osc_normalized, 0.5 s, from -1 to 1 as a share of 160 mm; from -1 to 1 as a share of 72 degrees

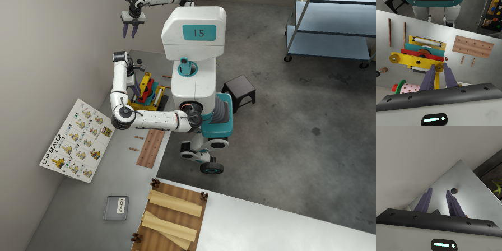R 484 -382 311, 50 -1 -86, -75 -50 -44, 46. L 366 21 260, 0 0 -100, -15 99 0, 26. Base. Camera -50 710 1209, 11 -45 -89, -99 -6 -9

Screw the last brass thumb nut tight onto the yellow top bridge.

[0.000, 0.000, 0.000, 0.000, 0.000, 0.000, 0.28, -0.001, -0.002, -0.001, 0.000, 0.002, -0.817, 0.99, 0.000, 0.000, 0.000]
